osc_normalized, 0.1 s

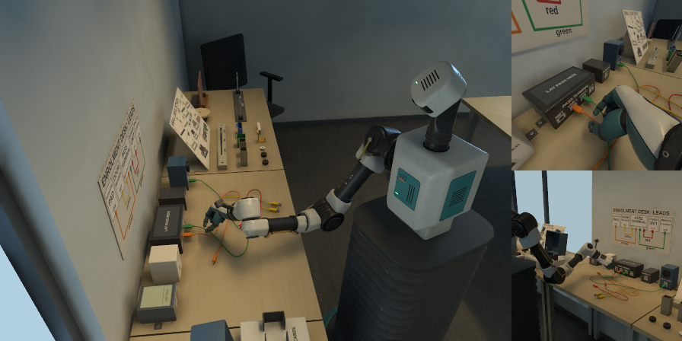R 589 -405 78, 59 -10 -80, -6 -100 7, 5, tips 15 33 124, 15 61 125, 7 43 74, -10 40 66, -21 39 59. Base. Camera 841 603 1048, -34 -75 -58, -91 42 -1

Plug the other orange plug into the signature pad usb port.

[-0.008, 0.031, -0.001, -0.024, 0.017, 0.108, 0.99, 0.000, 0.000, 0.000, 0.000, 0.000, 0.000, 0.000, 0.003, -0.006, 0.000, 0.000, 0.000, 0.000, 0.000, 0.000, 0.000, 0.000, 0.000]
